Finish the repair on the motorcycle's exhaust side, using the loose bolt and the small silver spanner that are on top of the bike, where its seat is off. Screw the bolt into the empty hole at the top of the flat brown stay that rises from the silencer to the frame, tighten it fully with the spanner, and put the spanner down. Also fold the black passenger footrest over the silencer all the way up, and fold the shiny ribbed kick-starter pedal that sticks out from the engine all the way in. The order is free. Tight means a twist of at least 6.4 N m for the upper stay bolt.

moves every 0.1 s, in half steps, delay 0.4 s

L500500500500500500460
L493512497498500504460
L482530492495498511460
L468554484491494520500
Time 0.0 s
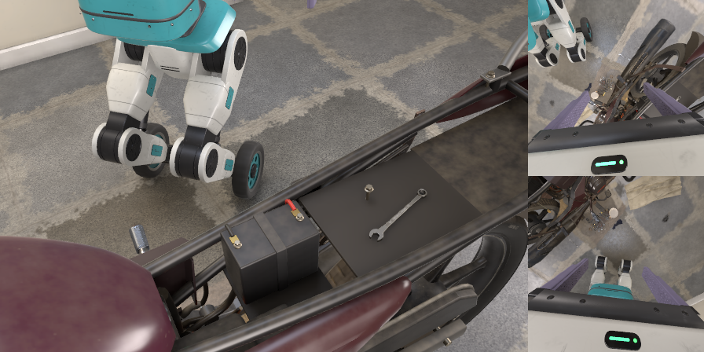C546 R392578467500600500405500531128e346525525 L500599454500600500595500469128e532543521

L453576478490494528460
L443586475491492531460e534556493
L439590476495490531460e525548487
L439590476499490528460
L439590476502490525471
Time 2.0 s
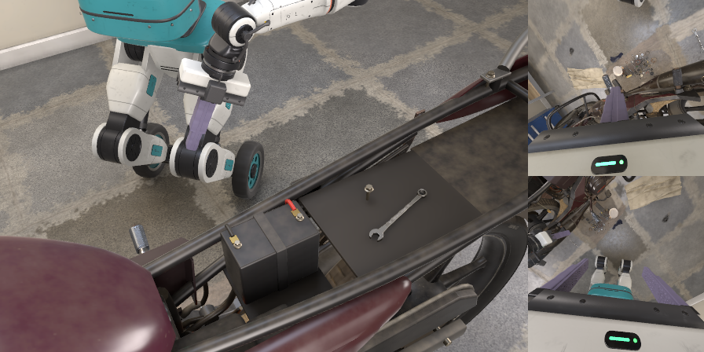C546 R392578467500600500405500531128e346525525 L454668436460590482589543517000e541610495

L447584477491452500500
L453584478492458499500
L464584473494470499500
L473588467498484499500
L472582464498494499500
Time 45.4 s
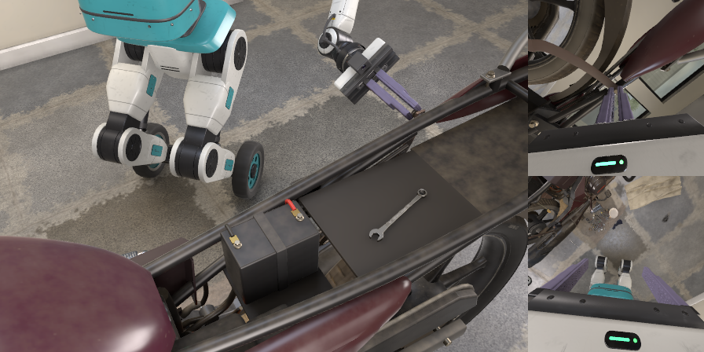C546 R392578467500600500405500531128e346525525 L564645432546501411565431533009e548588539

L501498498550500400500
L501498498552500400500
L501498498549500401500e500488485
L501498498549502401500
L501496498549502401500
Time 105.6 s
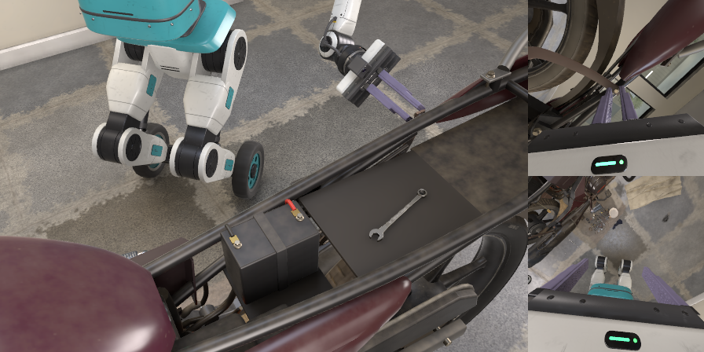C546 R392578467500600500405500531128e346525525 L565645431546500411571439536018e549585534

hold
L500500500
L500500500503500499483
L500500500
L500500500500500500500
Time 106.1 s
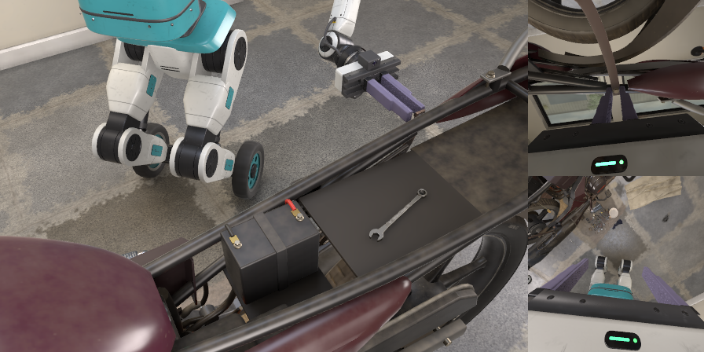C546 R392578467500600500405500531128e346525525 L565645431546500411589500546018e548590539

hold
hold
hold
L499500497501500498500
L499500497506500485500
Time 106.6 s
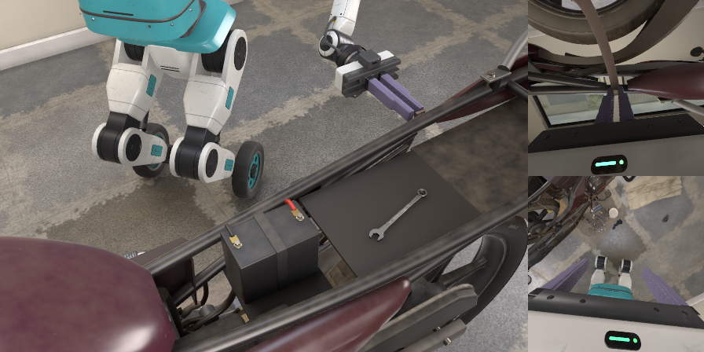C546 R392578467500600500405500531128e346525525 L565646431546500411589500546010e548590539

L498500499514502473500
L498500499518502469500
L498500499519500467500
L498500499517500466500
L498498499516500468500
L498500499516500468500
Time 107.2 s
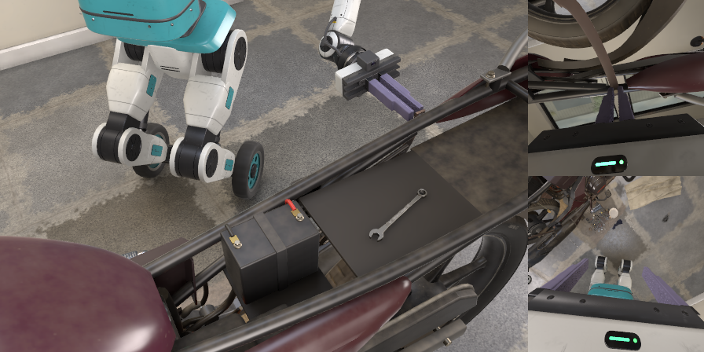C546 R392578467500600500405500531128e346525525 L565646431546500411588485545010e549589538

L498498499516502468500
L498500499516502468500
L498500499517500466500
L500500500500500500500
hold
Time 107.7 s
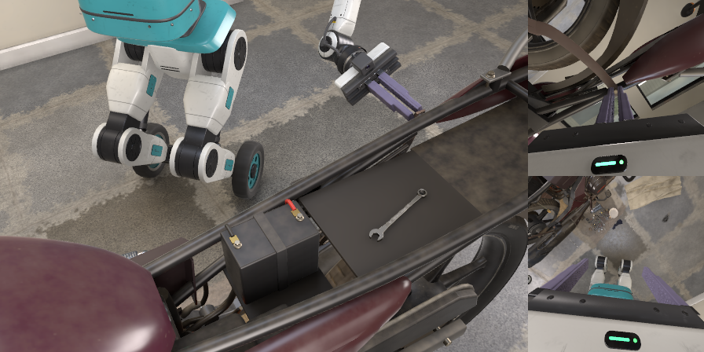C546 R392578467500600500405500531128e346525525 L565646431546500411578452541009e549586535

hold
hold
hold
L500500500500500500515
hold
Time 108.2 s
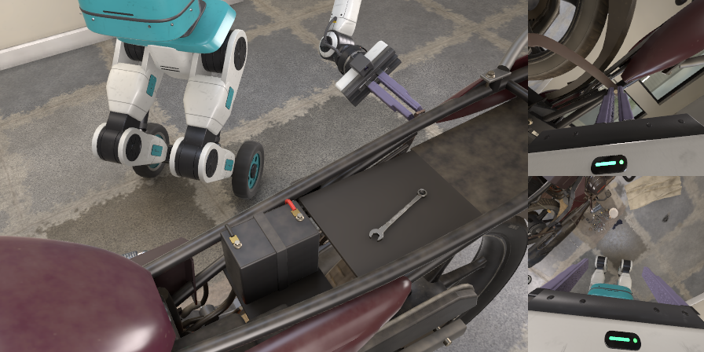C546 R392578467500600500405500531128e346525525 L565645431546500411574444538009e549585534

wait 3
L493500510501500498500
L480500526503502497495
L465498526509510493500
L450496509519520486485
L434494496529530478500
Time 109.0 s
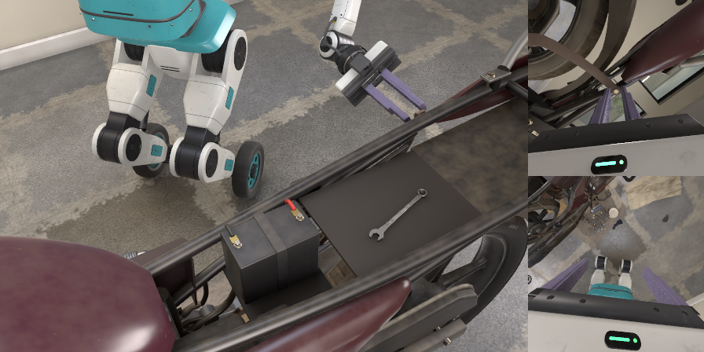C546 R392578467500600500405500531128e346525525 L565645431546500411574444538024e549585534

L420494489536538472486
L419492487539542469500
L426490485540542467500
L440486483540540463500
L459480478539540460500
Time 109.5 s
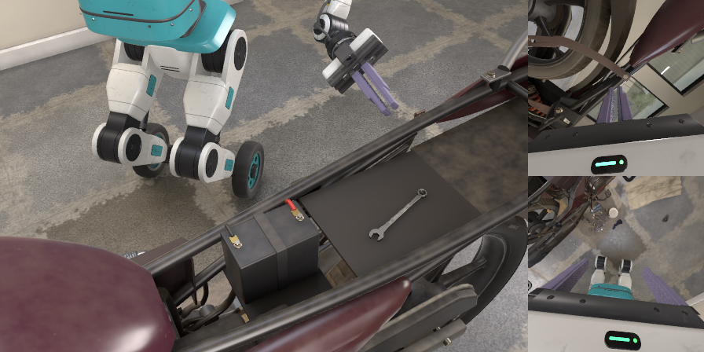C546 R392578467500600500405500531128e346525525 L552645434530511405570429514000e547578539

L481476474539538460500
L500470470538536458500
L516466463537536455500
L529464458535536454500
L540468452533534453500
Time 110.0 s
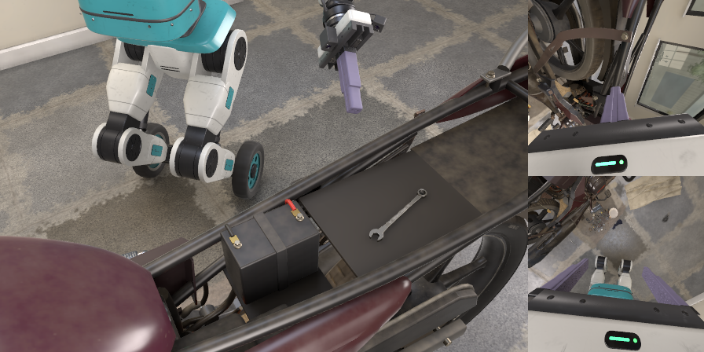C546 R392578467500600500405500531128e346525525 L536641429504542409537415462000e540559541

L548476444535532454500
L550492435535530459500
L550510426533526464500
L547526422527520473500
L542536422522512479500
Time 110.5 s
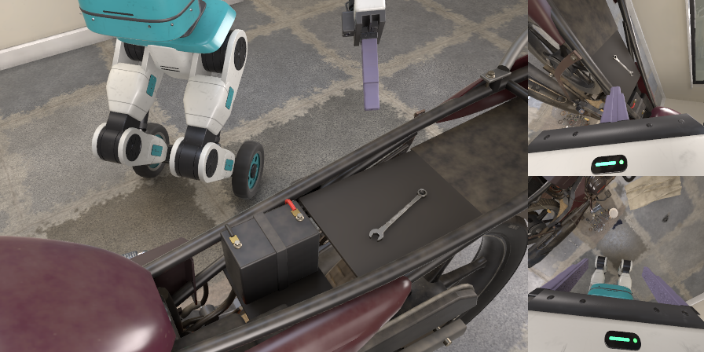C546 R392578467500600500405500531128e346525525 L543632418501570429484430431000e535548533

L536542431518508484500
L530546445513506490500
L524546454509504493500
L520546463505502493500e493546451
L513546475
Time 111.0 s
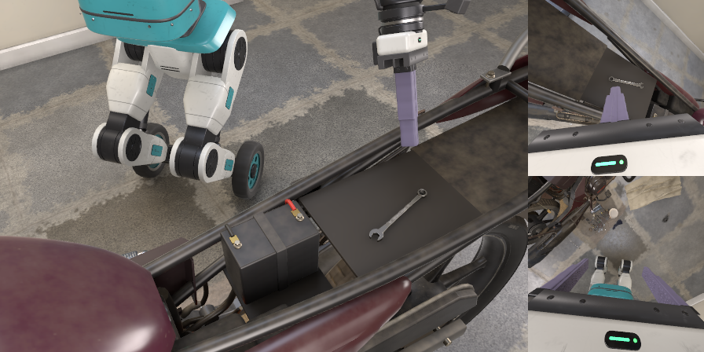C546 R392578467500600500405500531128e346525525 L555637397510586450453459421000e539559507

L508534486
L501514492
hold
hold
hold
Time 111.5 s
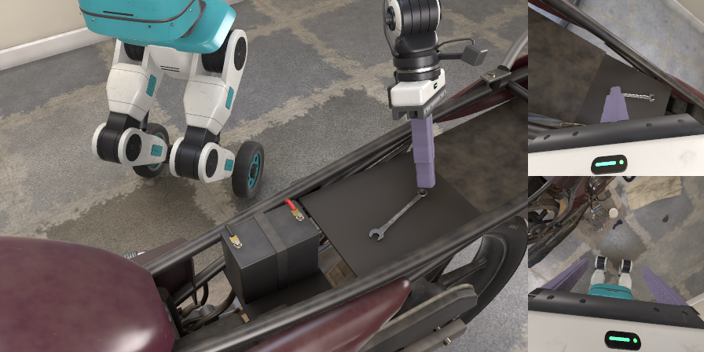C546 R392578467500600500405500531128e346525525 L561649388513589456449468420000e538572490

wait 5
L500502500
L500508500
L502512501
L502510501
L500508500
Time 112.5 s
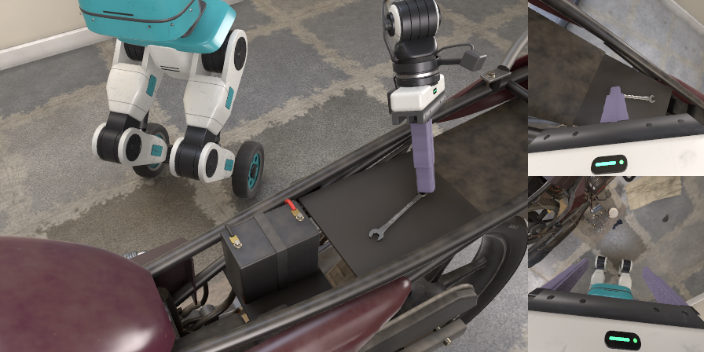C546 R392578467500600500405500531128e346525525 L561650387513588455449467420000e538573490

L500506500
L500504500
L500504500
L500506500
hold
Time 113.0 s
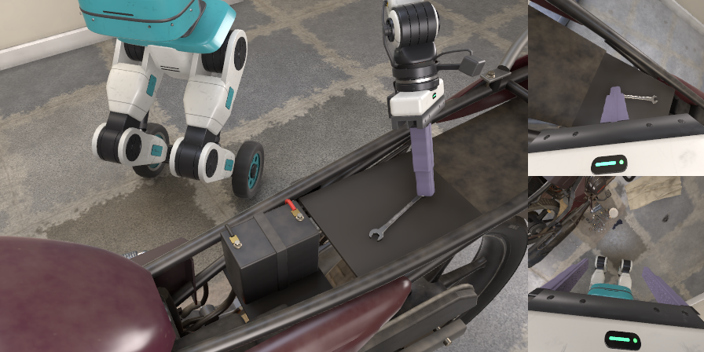C546 R392578467500600500405500531128e346525525 L561652387513588455449467420000e538574489

L500508500
L500510500
L500502500
hold
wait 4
L498502506500492500500
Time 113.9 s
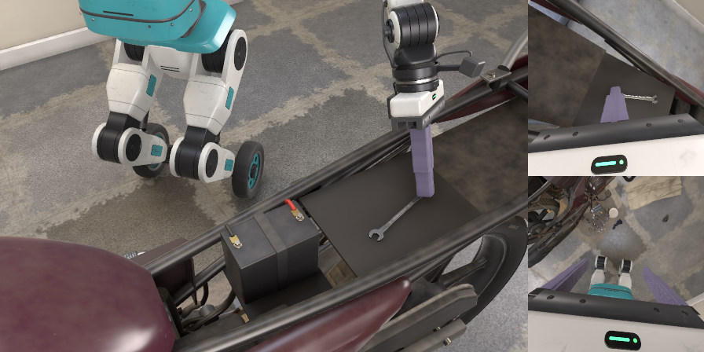C546 R392578467500600500405500531128e346525525 L561653387513588455449467420000e538574489

L495502511501482503500
L491502516501470503500
L489502519500462500500
L488502523500456500500
L489502521502452501500
L489502519502450501500
L489502519500450500500
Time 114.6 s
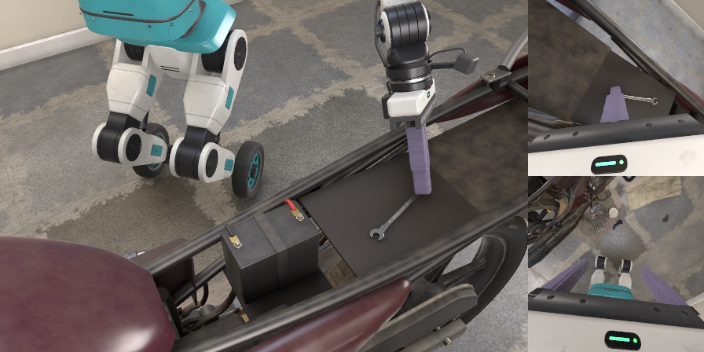C546 R392578467500600500405500531128e346525525 L560653389518588457460467415000e537570489

L490502518500450500500
L487502514502450501500
L484502511502450501500
L482500507500452500500
L479500504500452500500
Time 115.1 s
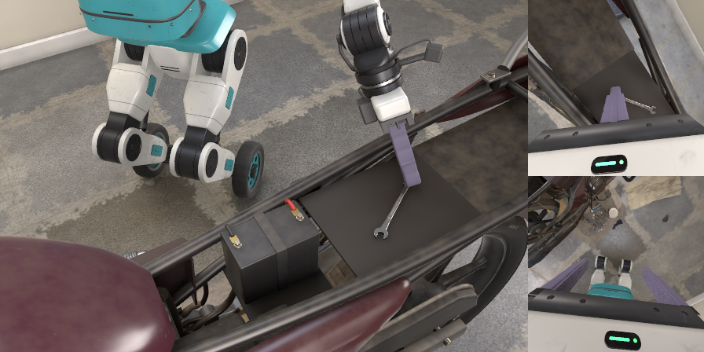C546 R392578467500600500405500531128e346525525 L557653395535588469501467406000e527559482

L477500503500452500500
L475502502500454500500
L478502501500458500500
L485502500500468500500
L489498500500480500500
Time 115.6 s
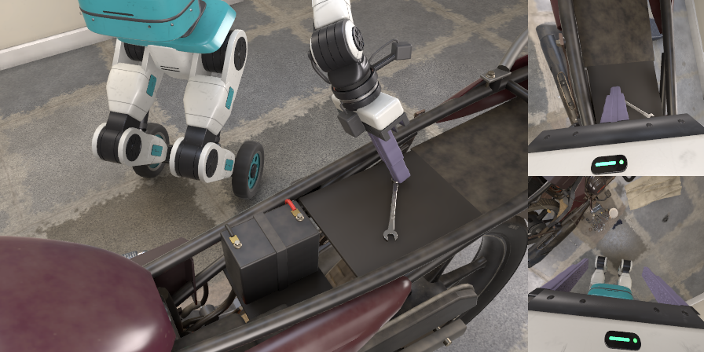C546 R392578467500600500405500531128e346525525 L553653398545588489543467416000e515557471

L496482500
L498468499501504503500
L501470498505520504500
L502486496508534506510
L500496496511548509508
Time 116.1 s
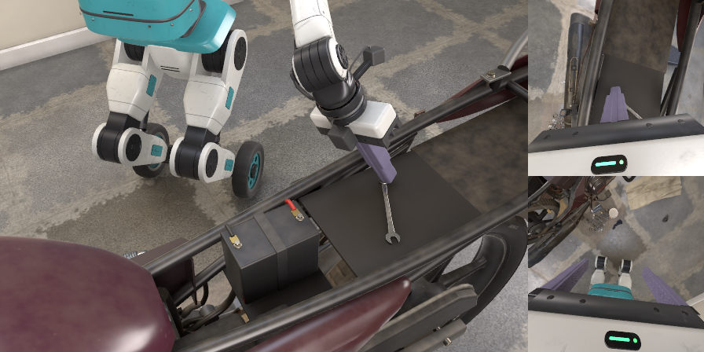C546 R392578467500600500405500531128e346525525 L548653398547588505569467435000e506562463

L500498496513558510510
L498498495513564510500
L496500494514566513505
L497500497516568513500
L499500497515568511503
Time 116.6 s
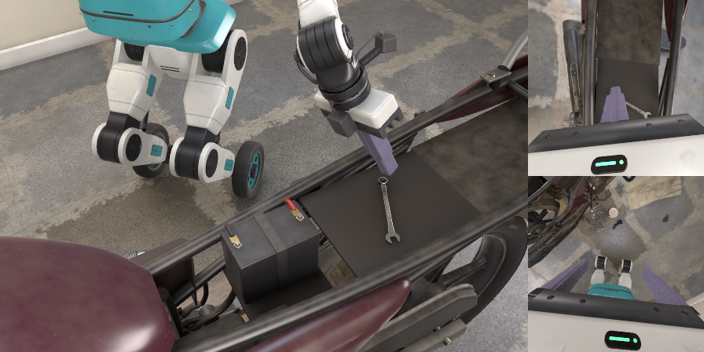C546 R392578467500600500405500531128e346525525 L547647398543590500554474420000e510558467

L497500497515568511500
L496500498514568513504
L496500500516568513500
L496498500515568511503
L496500500515568511500
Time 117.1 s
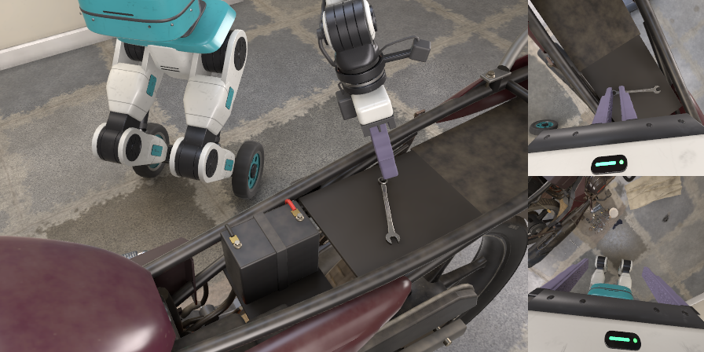C546 R392578467500600500405500531128e346525525 L547647396529595490497490401016e520560475

L496500500515564511500
L497500501511554509500
L497498501509544508503
L499498502507532505500
L500500500505522504500
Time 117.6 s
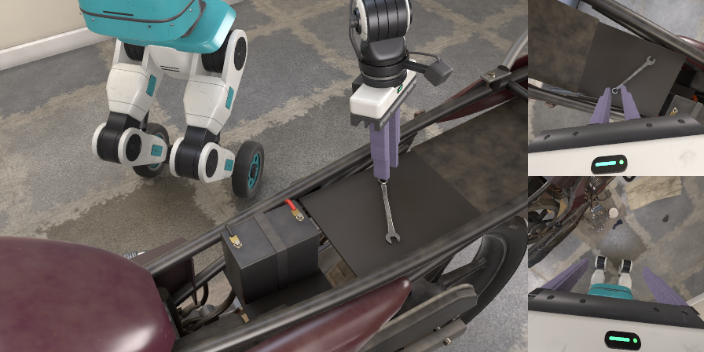C546 R392578467500600500405500531128e346525525 L545647396511599491438499421023e525566475

hold
L500500500500504500500
hold
hold
L501500498
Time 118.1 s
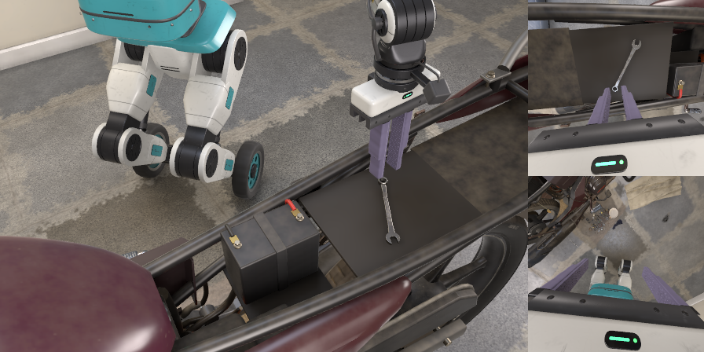C546 R392578467500600500405500531128e346525525 L545647397501600497414500449026e522571470

hold
hold
hold
hold
L500502500500506500500
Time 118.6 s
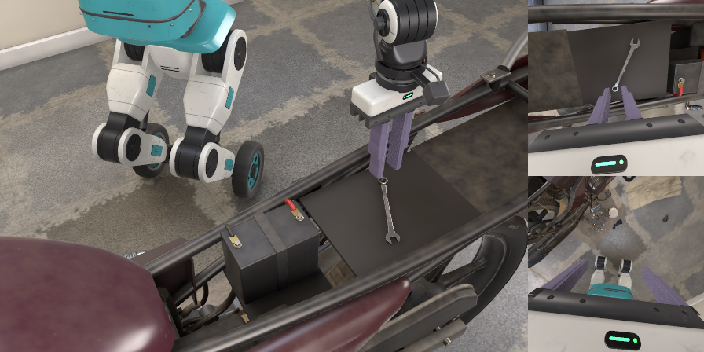C546 R392578467500600500405500531128e346525525 L545647397501600497413500451026e522572470

L500506500500516500500
L500510500500524500500
L500510500500530500500
L500510500500534500500
L500510500500534500497
L500512500500534500500
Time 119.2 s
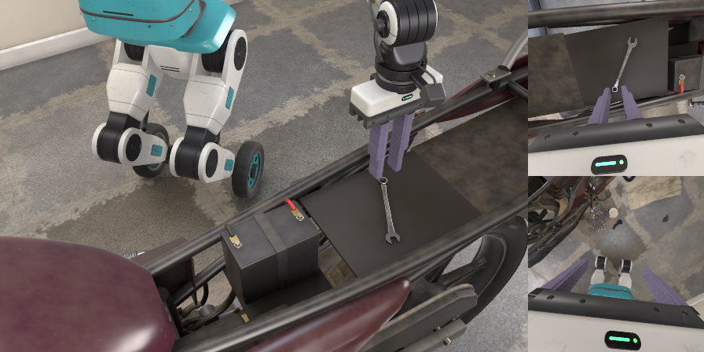C546 R392578467500600500405500531128e346525525 L545647396501600497409500458026e522572470

L502512501500534500497
L502514501500530500500
L500514500500524500500
L498520499500514500500
L500522500500506500500
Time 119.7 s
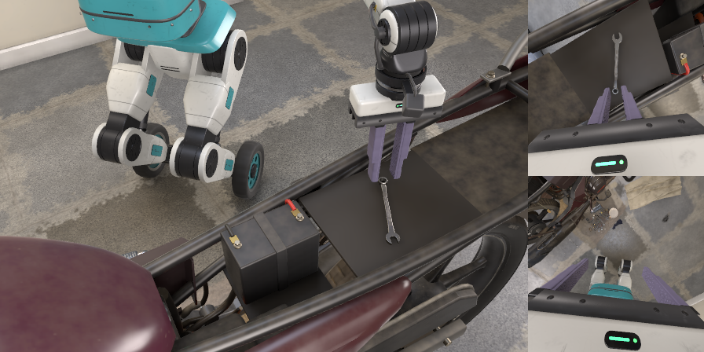C546 R392578467500600500405500531128e346525525 L545650396500600497401500489025e522573470

L500514500
L500504500
hold
L500500500500500500477
hold
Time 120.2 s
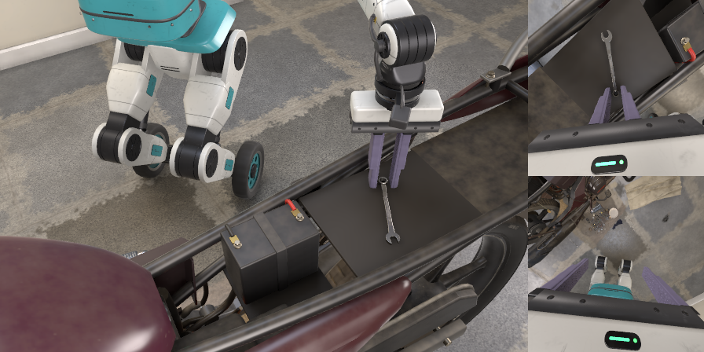C546 R392578467500600500405500531128e346525525 L545655397500600497400500504023e522576469

hold
hold
L500496500
L501482503
L502468505
L501460507
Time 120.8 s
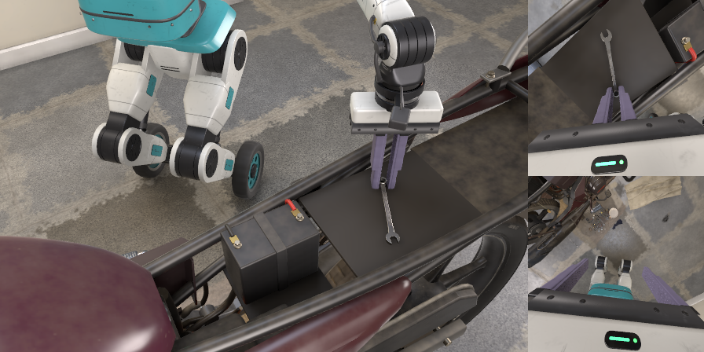C546 R392578467500600500405500531128e346525525 L545655396500600497400500504015e522576469

L499462506e508488512
L498478504
L499492502
hold
hold
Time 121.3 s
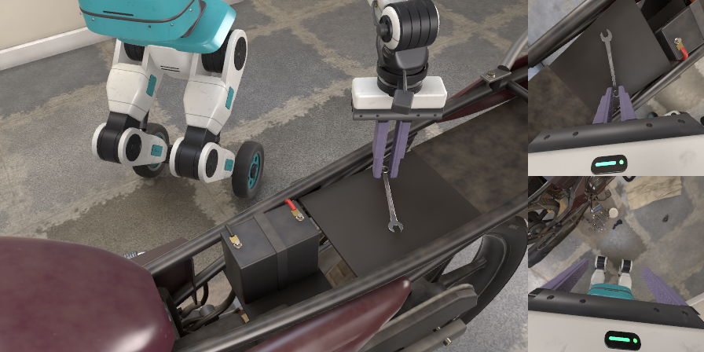C546 R392578467500600500405500531128e346525525 L545648398500600497400500504015e523573471

hold
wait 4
L498488499496494500500
L494472498491486500500
L492454499485476500500
L490440498480468500500
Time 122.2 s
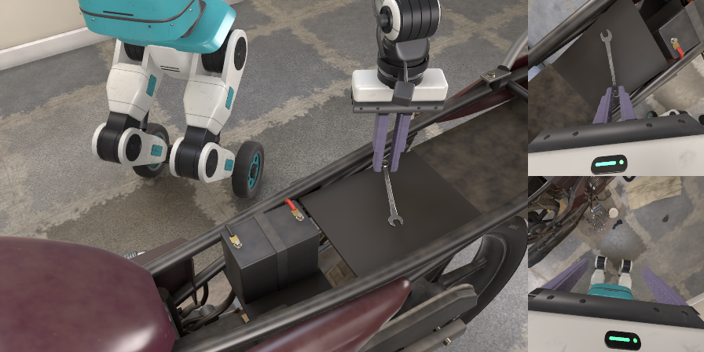C546 R392578467500600500405500531128e346525525 L545646398500600497400500504015e524572472

L487438499476464505500
L487446501474462510500
L488460503471464516500e555538570
L488472503472470520500e555580563
L488482503475474522500e543624541
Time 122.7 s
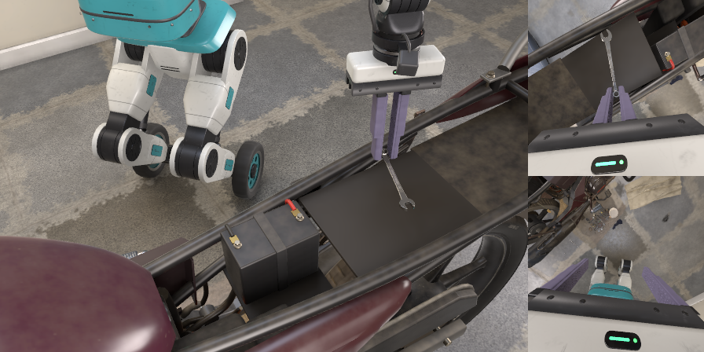C546 R392578467500600500405500531128e346525525 L544637397501599486401500487015e530567481

L487486501478478521500e521656511
L488488502478478521500e495656496
L489488506474474524500
L493486512469466532500
L494486515462464538500
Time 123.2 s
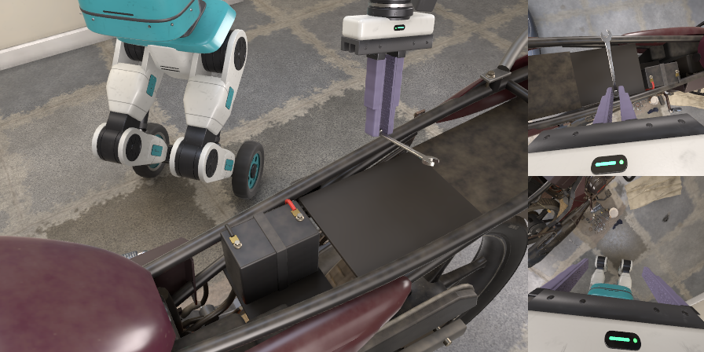C546 R392578467500600500405500531128e346525525 L540627398495592461411478460015e544583497

L497486518458462541500
L499486522460462542500
L499486523460464542500
L500486524460464542500
L501484527461462544500
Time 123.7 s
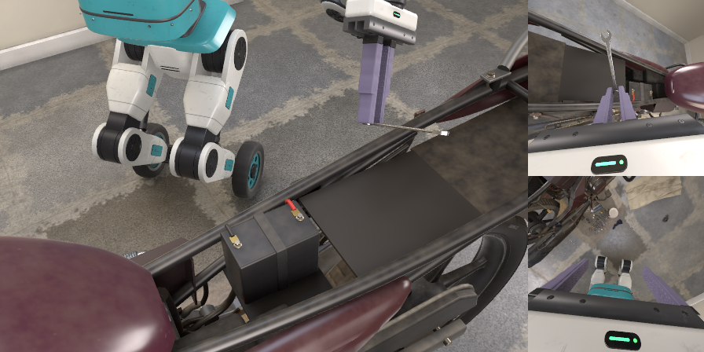C546 R392578467500600500405500531128e346525525 L537623400486573433435443450015e537624499

L503482529463464545500
L505484533464464543500
L505488533467466540500
L506490531473470538500
L507492529476472535500
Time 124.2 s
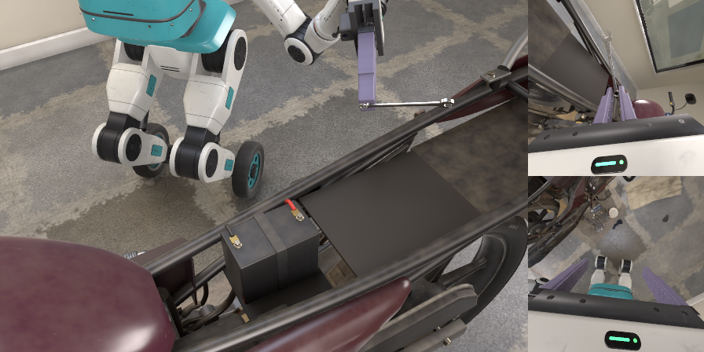C546 R392578467500600500405500531128e346525525 L536619406493537408482408464015e516653507

L507494529477472534500
L509498530477470538500
L512502533478468547500
L513506536479468548500
L511506531482470542500
